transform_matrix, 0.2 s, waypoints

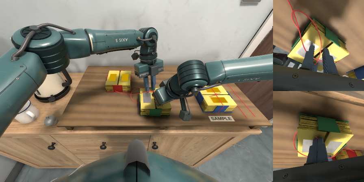R 411 -96 924, 37 18 -91, -44 90 0, 0. L 479 -61 933, -25 -12 -96, 44 -90 0, 20. Base. Head 0 45. Camera 111 0 1285, 71 0 -71, 0 -100 0
right matrix: -0.819 -0.441 0.368 0.411 -0.403 0.897 0.180 -0.096 -0.410 -0.001 -0.912 0.924; gripper: 0.000
left matrix: 0.862 0.444 -0.246 0.479 0.428 -0.896 -0.117 -0.061 -0.272 -0.005 -0.962 0.933; gripper: 0.020
base: 0.000 0.000 0.000
head: 0.001 0.785

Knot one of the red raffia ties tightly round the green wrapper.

right matrix: -0.819 -0.440 0.369 0.410 -0.402 0.898 0.180 -0.096 -0.410 -0.001 -0.912 0.924
left matrix: 0.879 0.412 -0.241 0.479 0.398 -0.911 -0.108 -0.058 -0.264 -0.001 -0.964 0.961; gripper: 0.050
head: 0.003 0.785
